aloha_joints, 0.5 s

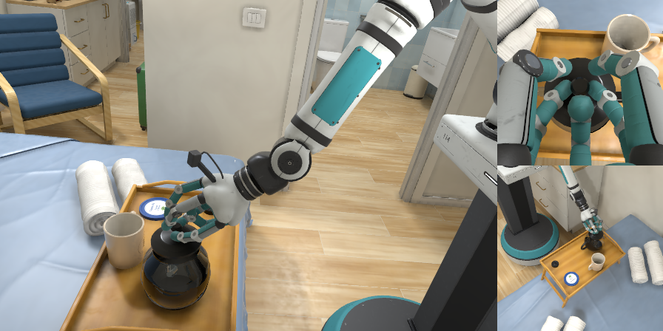R joints -18 47 103 31 -22 124, 747 169 380, 76 4 -65, -50 -61 -61, 27, tips 0 -28 147, 27 -9 146, 9 13 149, 13 -17 93, -15 -5 150. Torso joints 701. Camera 661 711 835, -5 -87 -50, -99 0 10
[-0.309, 0.829, 1.797, 0.546, -0.379, 2.171, 0.17, 0.000, -0.028, 0.147, 0.027, -0.009, 0.146, 0.009, 0.013, 0.149, 0.013, -0.017, 0.093, -0.015, -0.005, 0.150, 0.701]

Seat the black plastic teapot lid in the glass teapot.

[-0.309, 0.866, 1.783, 0.513, -0.399, 2.206, 0.16, 0.000, -0.028, 0.147, 0.028, -0.009, 0.147, 0.007, 0.011, 0.148, 0.013, -0.017, 0.093, -0.013, -0.004, 0.148, 0.701]
